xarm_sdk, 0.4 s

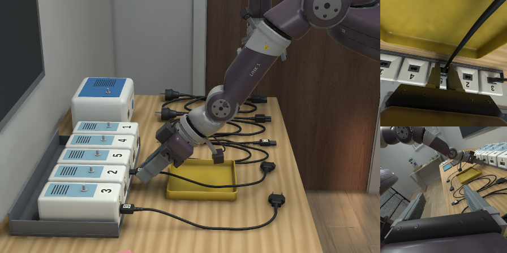R 256 -274 178, 44 89 -14, 82 -46 -33, 94. L 651 -59 38, 64 -29 -71, 42 91 0, 19. Camera 999 989 622, -36 -84 -40, -92 39 1
right.set_servo_cartesian([255.8, -273.7, 178.0, -112.8, -69.2, -5.2])
right.set_gripper_position(850)
left.set_servo_cartesian([650.6, -58.6, 37.7, -179.9, 44.9, 155.4])
left.set_gripper_position(170)

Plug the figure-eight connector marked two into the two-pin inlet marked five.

right.set_servo_cartesian([254.9, -273.5, 178.2, -112.9, -69.2, -5.1])
left.set_servo_cartesian([663.8, -65.2, 39.3, -179.9, 45.3, 155.3])
left.set_gripper_position(3)
